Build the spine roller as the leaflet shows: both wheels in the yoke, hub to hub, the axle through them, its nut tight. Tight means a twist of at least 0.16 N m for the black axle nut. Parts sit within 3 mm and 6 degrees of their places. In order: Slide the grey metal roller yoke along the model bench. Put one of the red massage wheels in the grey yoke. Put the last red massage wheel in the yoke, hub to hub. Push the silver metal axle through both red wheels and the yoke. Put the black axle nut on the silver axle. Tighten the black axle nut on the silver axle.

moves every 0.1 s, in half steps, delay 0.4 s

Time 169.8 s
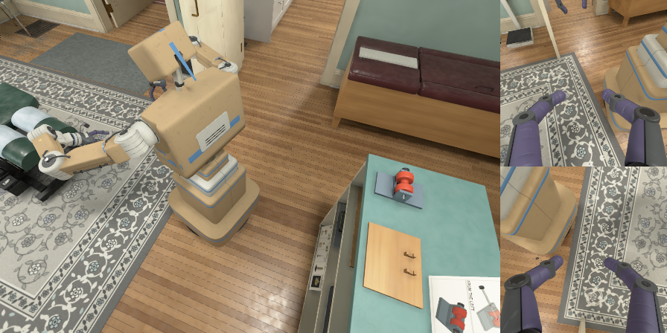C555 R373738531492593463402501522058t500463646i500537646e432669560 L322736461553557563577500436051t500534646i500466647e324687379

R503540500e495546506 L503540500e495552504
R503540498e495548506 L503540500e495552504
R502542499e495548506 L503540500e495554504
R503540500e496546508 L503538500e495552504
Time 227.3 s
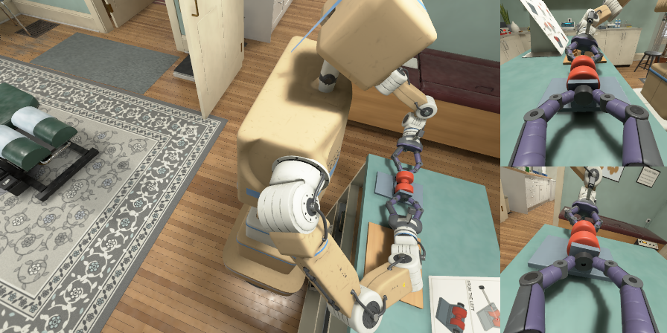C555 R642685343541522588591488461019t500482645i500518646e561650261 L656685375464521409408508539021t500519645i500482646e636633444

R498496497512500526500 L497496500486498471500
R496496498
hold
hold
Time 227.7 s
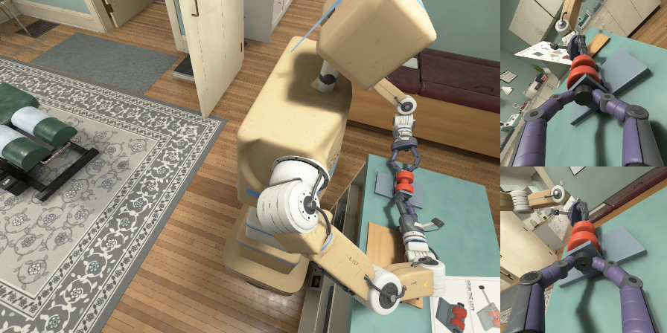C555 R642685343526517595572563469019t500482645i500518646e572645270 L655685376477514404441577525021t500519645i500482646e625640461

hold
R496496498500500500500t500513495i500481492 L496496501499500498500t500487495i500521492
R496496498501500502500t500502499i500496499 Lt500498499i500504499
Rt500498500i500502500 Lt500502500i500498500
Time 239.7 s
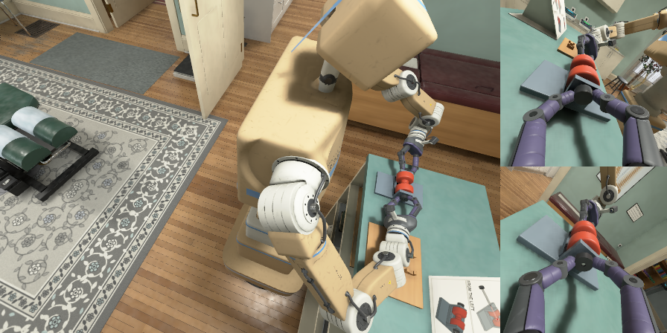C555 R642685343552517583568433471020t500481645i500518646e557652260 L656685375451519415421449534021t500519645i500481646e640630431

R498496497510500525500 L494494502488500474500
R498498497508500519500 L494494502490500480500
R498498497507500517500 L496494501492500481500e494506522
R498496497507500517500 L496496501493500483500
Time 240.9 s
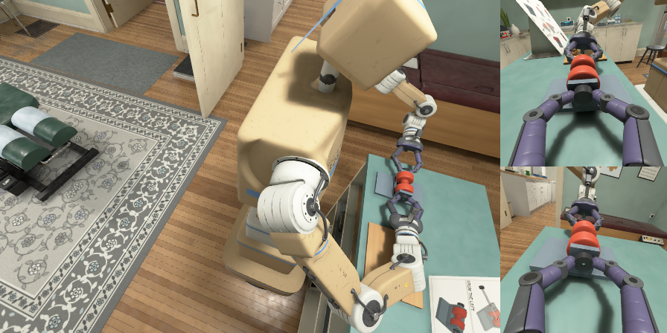C555 R642685343541523588591486461020t500482645i500518646e562650262 L656684375463522410408506539021t500519645i500481646e635633447

R498496497507500517500e514488502 L497496502492500481500
R498498497507500517500 L496496501493500483500
R498498497506500515500 L496494501493498483500
R498498497507500517500 L497496502493498480500
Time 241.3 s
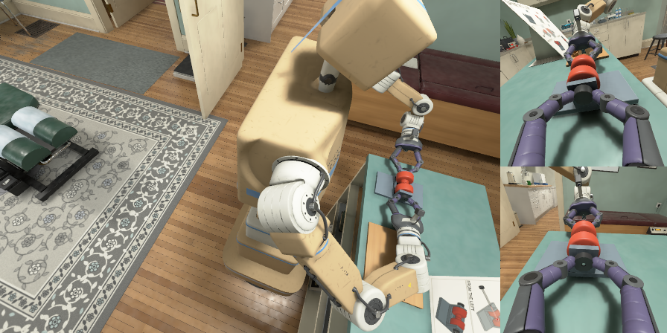C555 R642685343539523589592500460020t500482645i500518646e563649263 L656684375466522409410520538021t500519645i500481646e633635451

R498496497507500517500 L497496502493500480500
R498496497508500514500 L497496500493500483500
R496498498505500511500 L497494500495500489500
R496498498503500508500 L497494502496500491500
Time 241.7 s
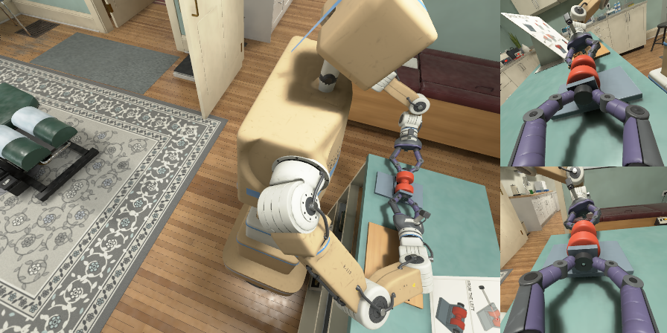C555 R642685343536523591591513461019t500482645i500518646e565648264 L656684376469521407413533537020t500519645i500482646e630637454

R497496500500500500500 L496496498500500500500
hold
hold
hold
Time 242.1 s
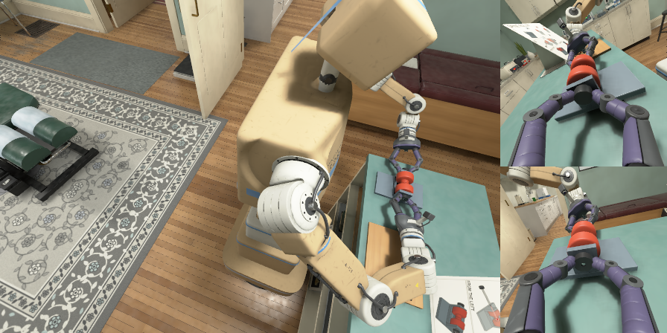C555 R642685343533522592589524462019t500482645i500518646e567647265 L656684376471520406417543535020t500519645i500482646e629638456

hold
R496496498504500505500 L497496500497500492500
R496496498507500513500 L497496500495500486500
R496496498509500516500 L497496500494500485500
R496496498508500514500 L497496500494500485500
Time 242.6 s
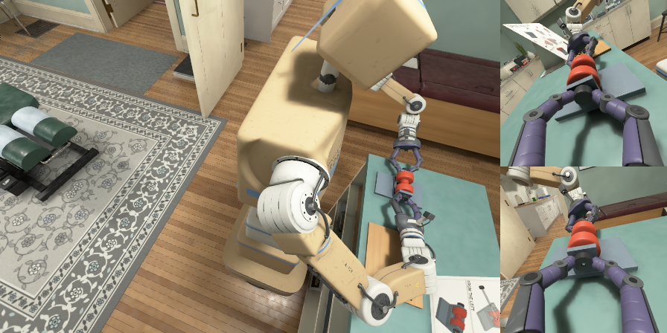C555 R642685343533522592589524462019t500482645i500518646e567647265 L656685375471520406417543535020t500519645i500482646e629638456

R496498498504500509500 L497496500495500489500
hold
hold
Rt500519492i500472487 Lt500482493i500528487
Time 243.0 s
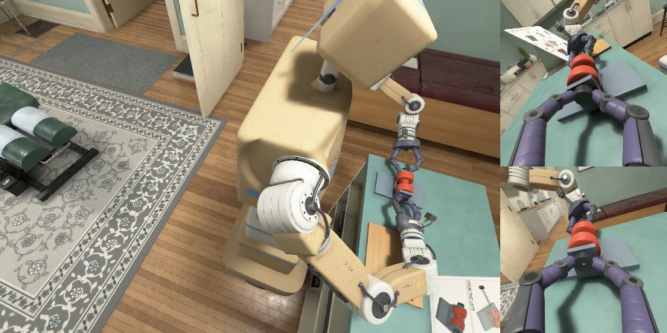C555 R642685343532521592587531463019t500482645i500518646e568647266 L656685375472520406420549534020t500519645i500482646e628638457

Rt500507498i500490497 Lt500494498i500510497
Rt500499500i500501500 Lt500501500i500499500
Rt500497500i500503500 Lt500503500i500497500
Rt500495500i500505500 Lt500504500i500495500
Rt500486500i500514500 Lt500513500i500486500
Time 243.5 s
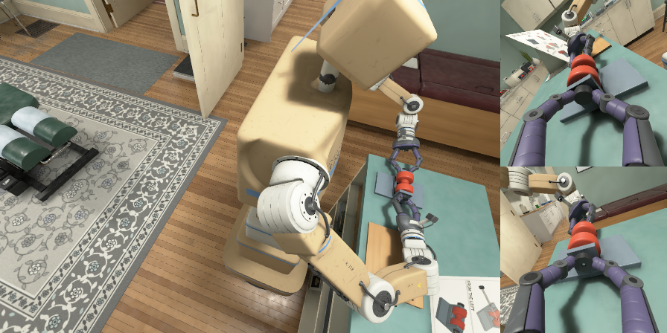C555 R642685343531521593586535463019t500482645i500518646e568647266 L656685375473519406422553533020t500519645i500482646e627638458

Lt500513500i500488500
Rt500492500i500509500 Lt500508500i500491500
hold
Lt500500501
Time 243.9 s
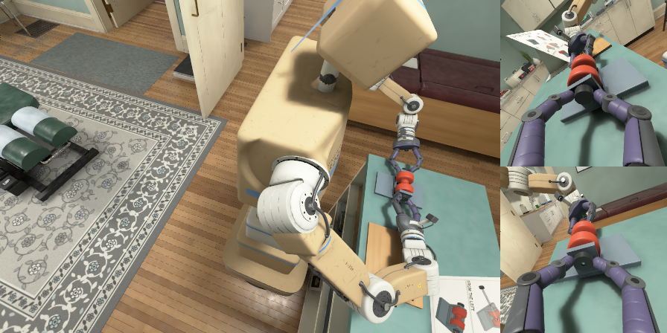C555 R642685343531521593586535463026t500478646i500521646e568647266 L656684376473519406422554533027t500522645i500479646e627638458

L496496501
R495496496 L498494504
R493494490 L500494507
R488490479 L504490516503500500500
R483482473497498500500 L506484525504498502500
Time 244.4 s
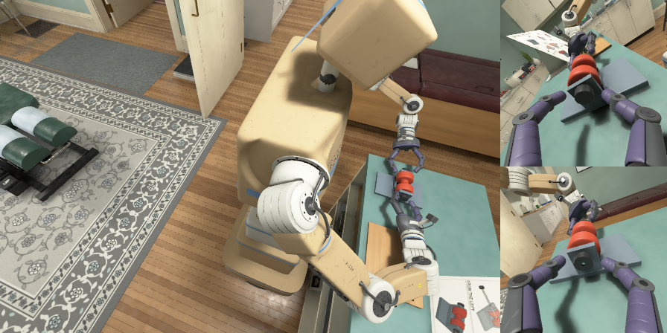C555 R642685343531521593586536463049t500466646i500533646e568647266 L656684376473519406422554533050t500534645i500467646e627638458

R481470470492498499500 L505470531508498504500
R479456471488496497500 L503454532515496507500
R477442472484494494500 L502440533520494508500
R477432475479494495500 L499432530523492511500
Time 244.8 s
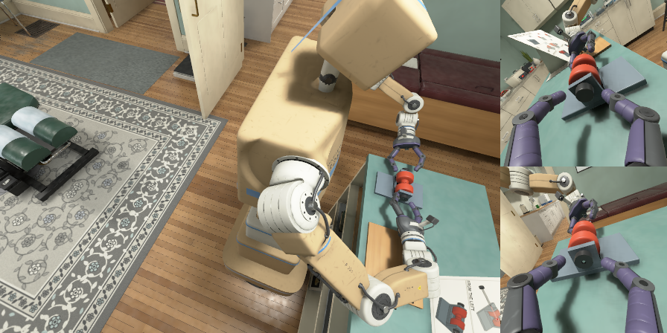C555 R641684341531521593586536463049t500466646i500533646e567647264 L657684378473519406422554533050t500534646i500467646e628637458

R479434478479494495500 L499434526521492512500
R483442480482494496500 L498442521520494510500
R487460485488496497500 L498458514515496507500
R491472491492496499500 L499472508508496504500
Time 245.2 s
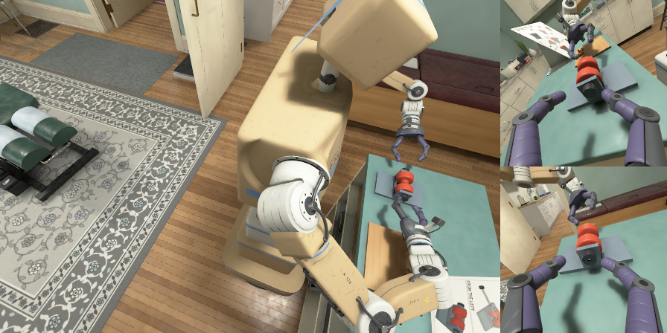C555 R637676335530529591587530462049t500466646i500533646e563643255 L659676385475528407419546535050t500534646i500467646e625632467

R495486496 L495486504
hold
hold
hold
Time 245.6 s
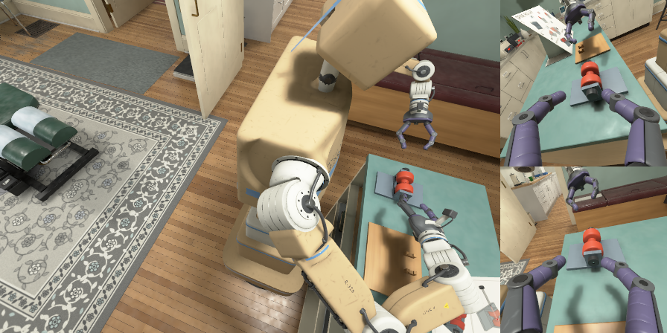C555 R634665331528540587589522461049t500466646i500533646e562636249 L659665390478539411414535537050t500534646i500467646e623626473

L496496498
hold
hold
hold
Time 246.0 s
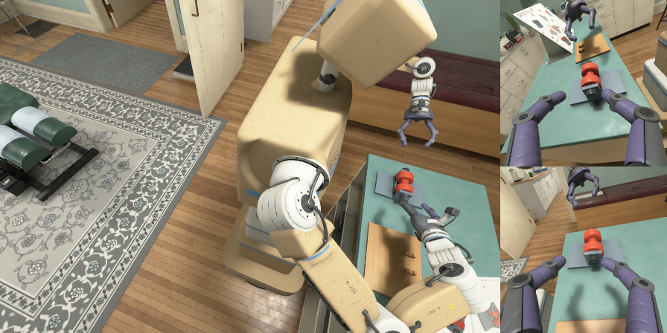C555 R634663330527541587590522462049t500466646i500533646e563635248 L659663390478540411413534536050t500534646i500467646e623625474

hold
hold
hold
hold
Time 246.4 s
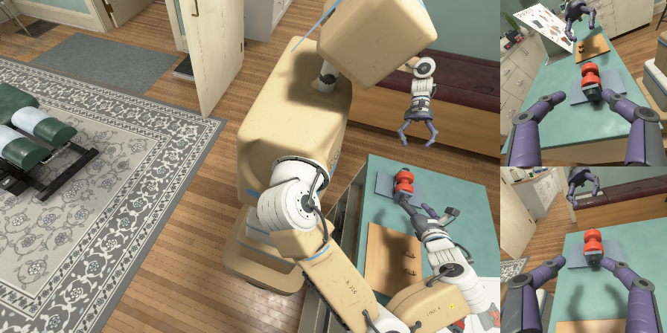C555 R634663330527541587590522462049t500466646i500533646e563635248 L659663390478540411413534537050t500534646i500467646e623625474

hold
hold
hold
hold
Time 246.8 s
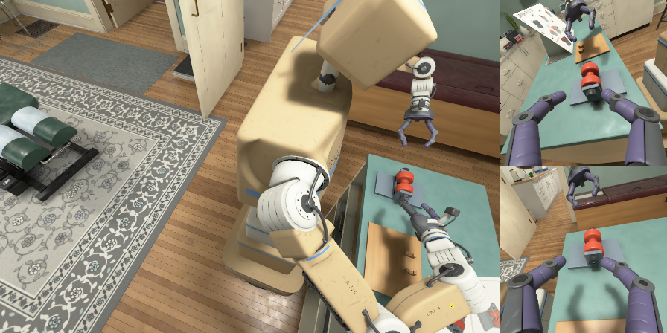C555 R634663330527541587590522462049t500466646i500533646e563635248 L659663390478540411413534537050t500534646i500467646e623625474

done
